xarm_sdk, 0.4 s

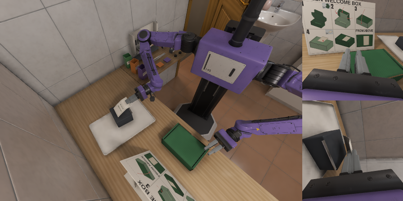R 553 -362 146, 90 -38 -21, 19 -8 98, 0. L 538 151 151, 88 -42 -22, -45 -89 -9, 16. Base. Camera 830 36 844, -44 -34 -83, -59 80 -2
right.set_servo_cartesian([553.3, -361.9, 145.6, 102.0, 0.1, 67.2])
right.set_gripper_position(3)
left.set_servo_cartesian([537.8, 150.8, 150.6, -158.7, -76.4, -47.5])
left.set_gripper_position(148)
base.move(0.0, 0.0, 0.0)

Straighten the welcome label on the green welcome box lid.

right.set_servo_cartesian([554.1, -280.6, 184.0, 105.0, 0.2, 70.0])
right.set_gripper_position(0)
left.set_servo_cartesian([526.9, 150.2, 182.2, -160.3, -67.2, -64.2])
left.set_gripper_position(120)
base.move(-0.1, 0.0, 0.0)
